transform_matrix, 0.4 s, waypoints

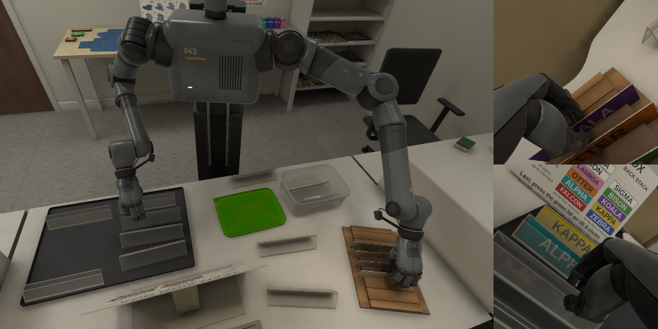R 341 -247 48, 8 4 -100, 96 28 9, 11, tips 17 33 123, 25 61 124, 6 60 124, -13 41 61. L 552 560 48, 2 1 -100, -99 11 -2, 16, tips 17 -30 124, 25 -63 125, 6 -63 124, -14 -63 121. Base. Camera 905 51 814, -73 7 -68, 3 100 7
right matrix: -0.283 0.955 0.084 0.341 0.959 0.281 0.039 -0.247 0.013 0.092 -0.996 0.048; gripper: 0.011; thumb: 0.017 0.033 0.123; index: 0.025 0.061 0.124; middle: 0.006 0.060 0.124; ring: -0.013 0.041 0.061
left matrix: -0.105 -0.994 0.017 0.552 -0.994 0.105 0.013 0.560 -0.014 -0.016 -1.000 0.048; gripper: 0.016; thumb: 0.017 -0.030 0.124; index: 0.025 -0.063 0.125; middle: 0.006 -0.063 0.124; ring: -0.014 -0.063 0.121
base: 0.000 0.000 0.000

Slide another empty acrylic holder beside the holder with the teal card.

right matrix: -0.283 0.955 0.084 0.341 0.959 0.281 0.038 -0.246 0.013 0.091 -0.996 0.047; gripper: 0.015; thumb: 0.017 0.031 0.123; index: 0.025 0.063 0.124; middle: 0.006 0.062 0.124; ring: -0.013 0.041 0.062
left matrix: -0.105 -0.994 0.017 0.552 -0.994 0.105 0.012 0.560 -0.014 -0.015 -1.000 0.048; gripper: 0.000; thumb: 0.017 -0.038 0.124; index: 0.024 -0.052 0.124; middle: 0.006 -0.055 0.124; ring: -0.014 -0.055 0.121
